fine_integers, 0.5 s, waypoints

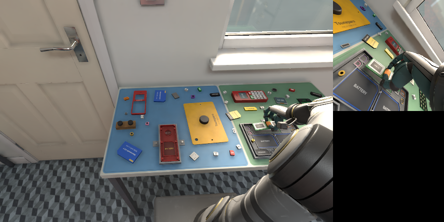R 371 -248 836, 0 0 -100, 100 0 0, 9, tips 15 23 91, 15 53 92, 6 37 53. Base. Head -3 48. Camera 18 154 1326, 67 -4 -74, -5 -100 0
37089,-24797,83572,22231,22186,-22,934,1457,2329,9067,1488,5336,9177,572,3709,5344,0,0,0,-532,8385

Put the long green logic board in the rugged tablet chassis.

36660,-25169,82535,22252,22178,-89,0,1519,2680,8846,1568,4821,8951,570,3711,5334,0,0,0,-560,8386
